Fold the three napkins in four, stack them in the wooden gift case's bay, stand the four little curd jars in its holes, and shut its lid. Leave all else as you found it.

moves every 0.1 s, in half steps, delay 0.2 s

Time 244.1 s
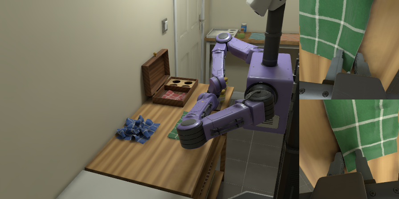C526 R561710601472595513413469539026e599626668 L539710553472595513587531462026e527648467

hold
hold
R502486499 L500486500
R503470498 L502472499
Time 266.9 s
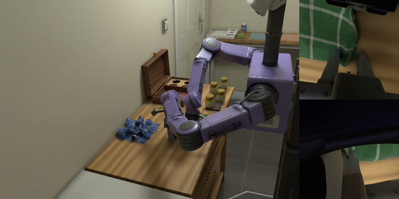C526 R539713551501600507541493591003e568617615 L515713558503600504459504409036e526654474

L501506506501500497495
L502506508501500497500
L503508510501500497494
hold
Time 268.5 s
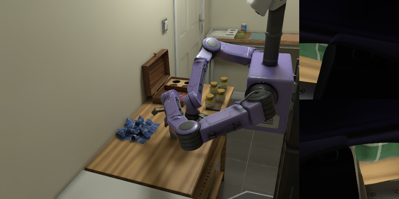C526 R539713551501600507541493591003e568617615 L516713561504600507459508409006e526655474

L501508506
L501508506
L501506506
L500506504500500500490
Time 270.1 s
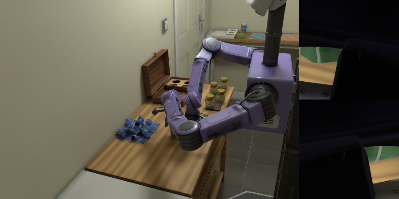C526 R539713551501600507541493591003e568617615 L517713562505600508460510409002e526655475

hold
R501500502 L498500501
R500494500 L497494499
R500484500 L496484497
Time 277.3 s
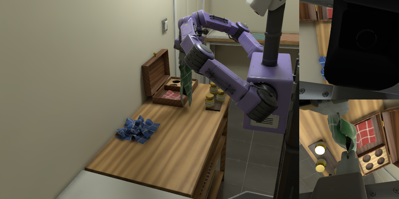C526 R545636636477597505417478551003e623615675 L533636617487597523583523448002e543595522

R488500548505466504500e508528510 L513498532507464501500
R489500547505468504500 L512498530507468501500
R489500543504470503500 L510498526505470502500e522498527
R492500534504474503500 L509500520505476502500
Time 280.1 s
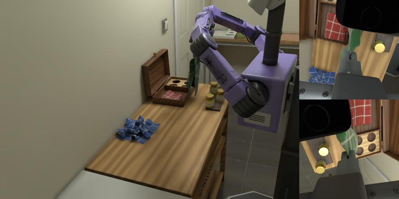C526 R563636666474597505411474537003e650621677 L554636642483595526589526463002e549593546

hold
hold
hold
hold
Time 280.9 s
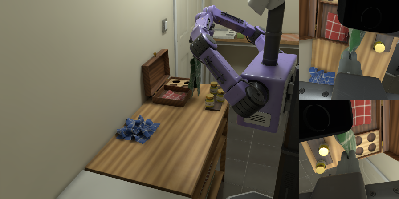C526 R563636666475597505411474537003e650621677 L554636642483595526589526463002e549593546

hold
hold
hold
hold
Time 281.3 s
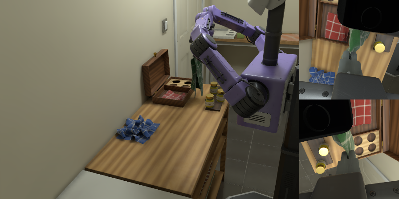C526 R563636666475597505411474537003e650621677 L554636642483595526589526463002e549593546

R499498494500504500500 L495500496500504500500
R499498487500510500500 L492498493498510501500
R497498474497518499500 L486498487497518499500
R497498465496526497500 L480498481496526500500
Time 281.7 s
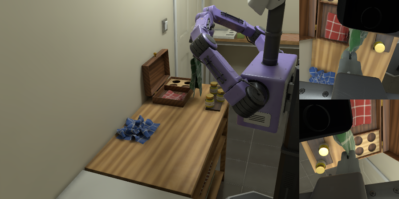C526 R563636665475597505411474538003e650621677 L553636642483595526589526462002e549593546

R496496459496532497500 L476498477495532498500
R494498453496536497500 L472498474493536499500
R495496450496538497500 L471498473493538499500
R495498450495538498500 L470496471493538499500
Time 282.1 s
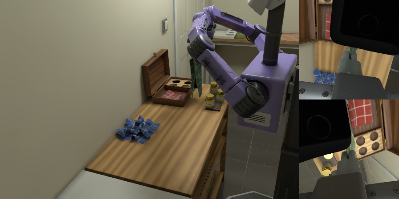C526 R562635660476597507417476550003e648618676 L550636640487596526583525450002e544595543

R494496448495538498500 L470496471493538499500
R494498448495540498500 L471498473493538499500e467520482
R496498447495540498500e475472489 L472498474493538499500e471522484
R497498449495540498500 L475500475493538499500e473522488
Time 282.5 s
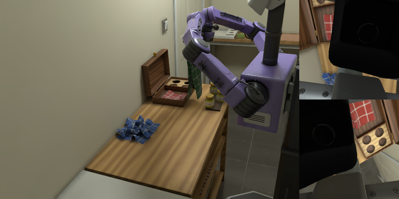C526 R562635652479597509429478567003e645613674 L546635635492597524571522433002e539597539

R496500452495540498500 L476500477494538501500e476520490
R496500452495538498500 L479502479494540501500
R497504454494538497500 L482504480494540501500
R497504454494538497500 L483506482494540501500
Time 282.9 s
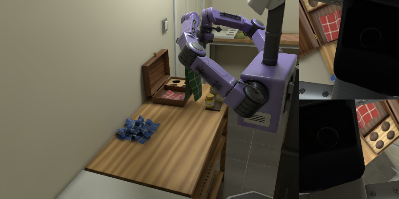C526 R561635645482598511443480580003e643610673 L542635632497598522557520420002e536599538

R496506456495540498500 L484506484494538501500
R496508456495540498500 L488506486494538501500
R497510458495540498500 L489508488494538501500
R497510458495540498500e479478482 L491510489494538501500
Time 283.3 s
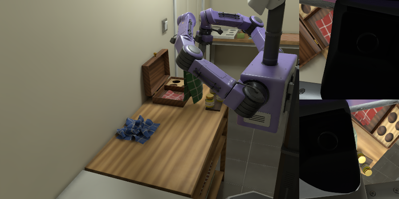C526 R560636637486598511464484592003e639603669 L539636629501598519536517408002e533602537

R497512461495538498500 L490510490494538501500
R497512461495538498500 L492512490494538501500
R497512461495538498500 L493512492494540501500
R498512463495540498500 L496514493494540501500e494522510
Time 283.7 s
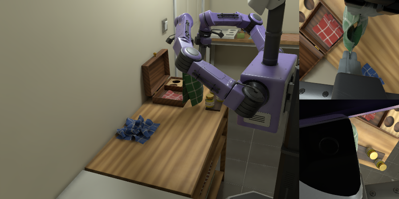C526 R560637631489599512484487598003e636600666 L537637627504599515516514402002e532605538

R498512460495540498500 L496514493494538501500
R498514460492538498500 L496514493494538501500
R498514460492538498500 L496514493494538501500
R497516461495538498500e480484481 L498516492494538501500
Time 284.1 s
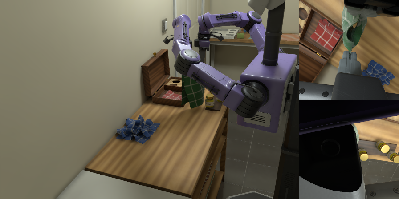C526 R559639625492599511505490599003e633596663 L537639626506599510495511401002e531608540

R497518458495540498500e479484479 L497518490494540501500
R495520455495538498500e477486479 L495520487495538503500
R495526450495534498500e474486478 L493526479497534502500
R492532449495528498500e472490479 L492530473497528502500
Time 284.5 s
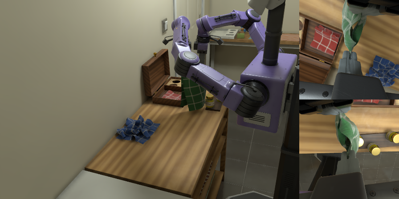C526 R559642618495600509526493596003e630593660 L536642625507600506474507404002e531610541

R495526462e478494485 L494526476
R496516477 L496516484497510499500
R500506491
hold
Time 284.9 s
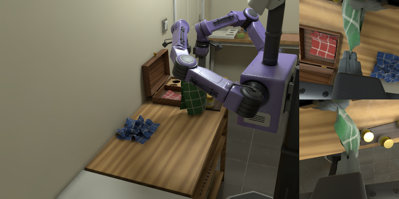C526 R558646611498600507540495592003e626592657 L535646621506600503461505408002e528613538

hold
L500500500
hold
R498502497 L498502497
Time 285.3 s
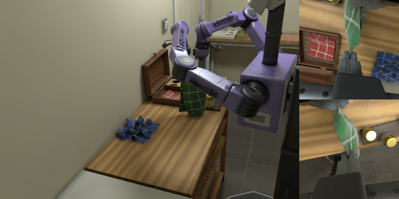C526 R558647611497600507540495591003e626592657 L535647621507600502460505409002e528613538

R494512481 L495512482
R487522464 L487524464
R480530447 L480530447
R475534438e450500471 L475534438e460526440
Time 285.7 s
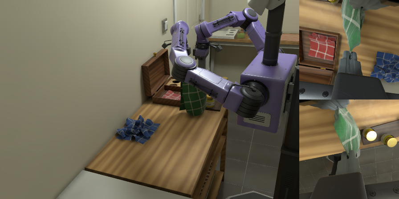C526 R557648609497600506540495591003e625591656 L535648620507600502460505409002e526614536

R474536437e446502468 L474534437
R475536438e446506468 L475536438
R477538442e449506466 L477538442
R477542442e449510466 L476542445
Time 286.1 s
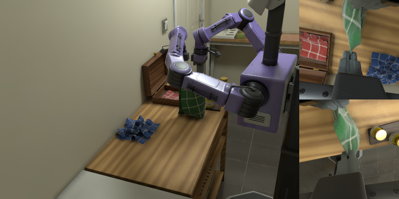C526 R554652601498600507540495591003e619591652 L531652611507600503460505409002e521617529

R476546445e451512465 L477546446
R478552448e452516467 L478550448
R478554453e453518469 L479554450
R482556455e454520471 L481556453
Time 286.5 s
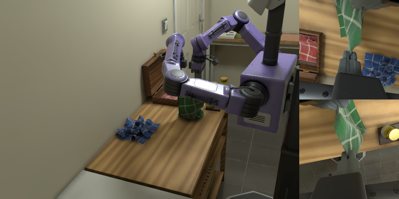C526 R550659592498600507540495591003e610592647 L527659603507600503460505409002e517622519

R482558455e456522470 L482558455
R482558455e458522469 L480558456
R480560456e457524467 L480558456
R481558458e458526466 L480558456
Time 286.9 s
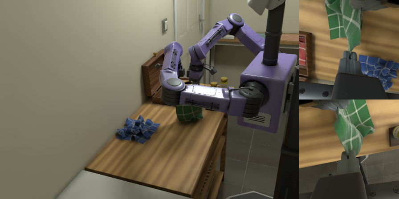C526 R546669584498600507540495591003e601596641 L524669594507600502460505409002e514629510

R481558458e458528466 L482558455
R483558457e460530465 L483558457
R482558455e461530462 L483558457
R482560455e463532461 L482558455
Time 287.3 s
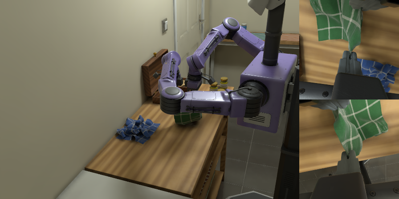C526 R543678577498600507540495591003e595600635 L520678587507600502460505409002e513635502

R480558456e463532459 L480560456
R481558458e466534459 L480558456
R483558457e468536458 L481558458
R483558457e470538457 L483558457
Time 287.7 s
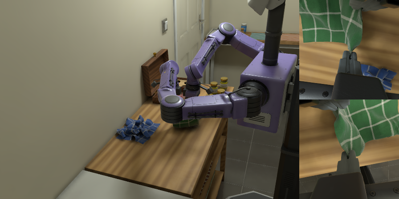C526 R540687571498600507540495591003e589605629 L517687581507600502460505409002e513641495

R482558455e470538455 L482558455
R480558456e472538454 L482558455
R480558456e473542455 L480558456
R481558458e476544456 L483558457
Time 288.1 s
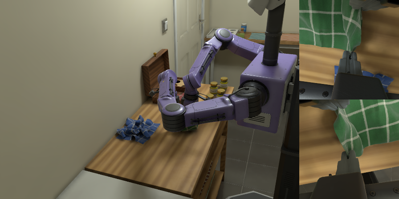C526 R537696564498600507540495591003e584611622 L515696574507600502460505409002e514645488

R482556460498502501500e480544461 L482556460498500501500
R484550463e483540461 L484550463
R487542468497500504500e489530472 L487542468
R491532475e491526480 L489532476498500501500
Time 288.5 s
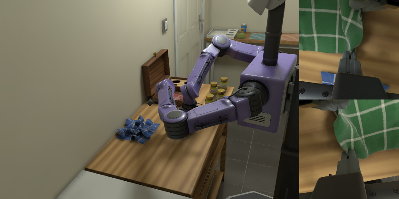C526 R534706557498600507540495591003e580618615 L512705567507600502460505409002e516649482

R496520484e495514487 L494520485
R496510493498500501500
hold
hold
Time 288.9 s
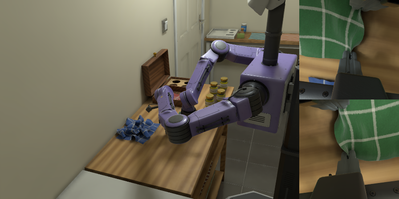C526 R533710553497600506540496591003e579621612 L510710563507600501460504409002e517651480

hold
hold
R500500496500500500507 L498500497500500500510
R498500492500500500516 L496500493500500500516
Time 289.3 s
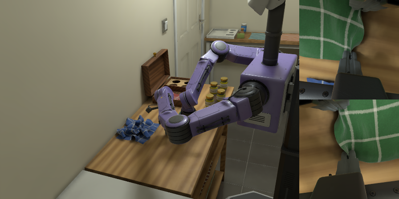C526 R532711553497600505540497591003e579621612 L510711563507600501460504409002e517651479

R496500489e498508492 L496500489
R495500487500500500509e497514495 L495500487500500500509
R495500487e498514497 L495500487
R495500487500500500509e497516495 L495498487500500500509
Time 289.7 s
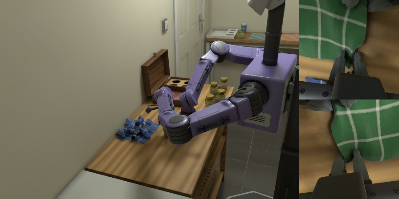C526 R532711552497600505540496591027e579622611 L509711562507600501460504409027e518650478

R495500487e498512492 L495498487
R495500487e496518493 L495498487
hold
hold
